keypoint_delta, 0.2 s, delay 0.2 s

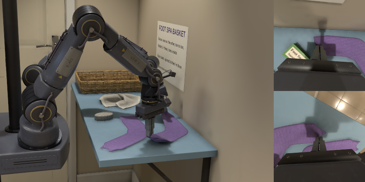R 67 494 1229, 3 100 3, -70 4 -71, 2. L 147 493 1530, 33 94 4, 21 -4 -98, 3. Base. Camera 538, 1 26 97, 100 -4 0

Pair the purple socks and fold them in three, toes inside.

R444456475501499505509500511 L447454498478503470474509478 B500500500
